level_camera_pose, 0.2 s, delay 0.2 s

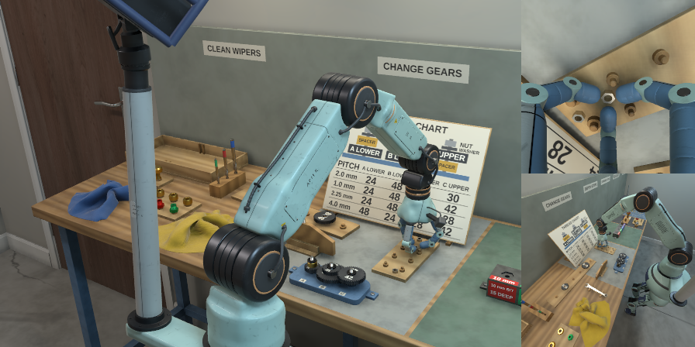R 337 849 1390, 0 100 0, -100 0 10, 19, tips 0 -18 132, 15 9 133, -15 9 133. Base. Camera 863, -3 40 91, 100 7 0
R584712597500600500400500510019t500500500i500500500m500500500 B500500500

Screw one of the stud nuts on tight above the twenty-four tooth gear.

R584713597500600500401500511004t500506500i494496500m506496500
